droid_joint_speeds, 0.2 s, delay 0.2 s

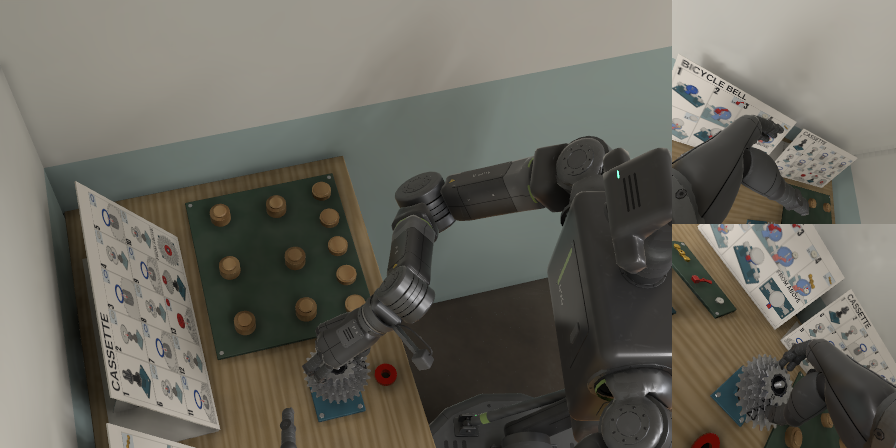R joints 50 16 -59 116 22 -98 38, 432 -16 135, 10 -13 -99, 89 45 3, 61, tips 15 8 125, 24 83 126, 6 84 126, -10 41 62, -21 40 57. L joints 54 36 -5 103 60 -90 95, 554 217 415, 34 -88 -34, -80 -46 39, 96, tips 15 12 123, 21 -106 124, 4 -106 125, -13 -107 122, -28 -104 102. Torso joints 366. Base. Camera 468 662 1703, -2 -52 -85, -100 2 1

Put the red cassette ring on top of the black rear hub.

[0.00, 0.00, 0.00, 0.00, 0.00, 0.00, 0.00, 0.29, 0.000, 0.000, 0.000, 0.000, 0.000, 0.000, 0.000, 0.000, 0.000, 0.000, -0.001, 0.007, -0.001, -0.001, 0.008, 0.00, 0.00, 0.00, 0.00, 0.00, 0.00, 0.00, 0.00, 0.000, 0.000, 0.000, 0.000, 0.000, 0.000, 0.000, 0.000, 0.000, 0.000, 0.000, 0.000, 0.000, 0.000, 0.000, 0.000, 0.000, 0.000, 0.00]
